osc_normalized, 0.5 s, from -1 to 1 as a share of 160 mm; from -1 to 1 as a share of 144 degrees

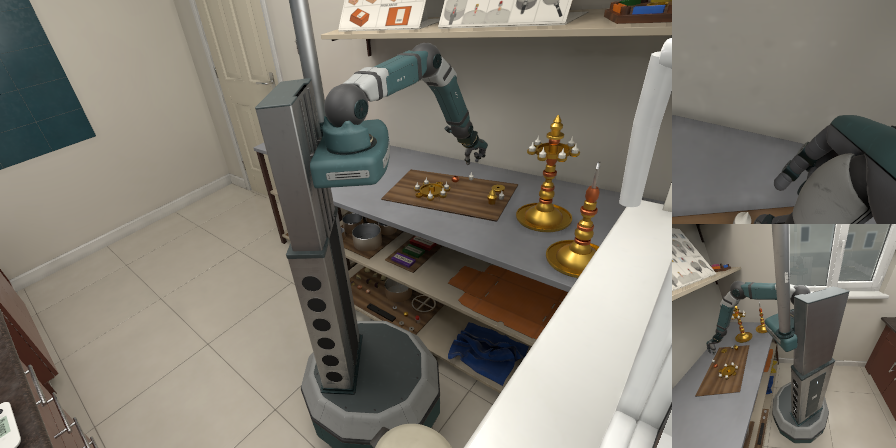R 455 561 105, -16 27 -95, 87 50 0, 15, tips 15 25 124, 16 68 126, 6 44 74. Base. Camera 244 -1036 865, -21 82 -53, 98 15 -15

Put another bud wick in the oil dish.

[0.031, 0.033, -0.012, -0.001, 0.000, -0.001, 0.68, 0.000, 0.000, 0.000, 0.000, 0.000, 0.000, 0.000, 0.000, 0.000, 0.000, 0.000, 0.000]
